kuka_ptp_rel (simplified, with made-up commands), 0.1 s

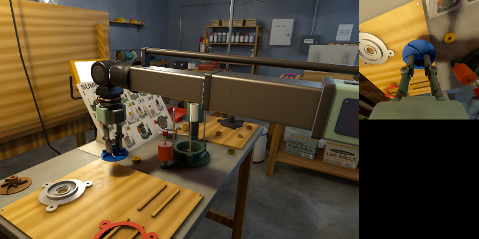R joints -2 92 188 186 0 -92 16, 885 25 90, 1 0 -100, -25 -97 0, 21. Torso joints 666. Base. Camera 372 487 406, 49 -81 -32, -86 -52 2

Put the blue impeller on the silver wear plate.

PTP_REL {A1 0.22, A2 1.54, A3 -1.1, A4 -1.1, A5 -0.19, A6 -1.02, A7 -0.23}
GRIP(0.5)
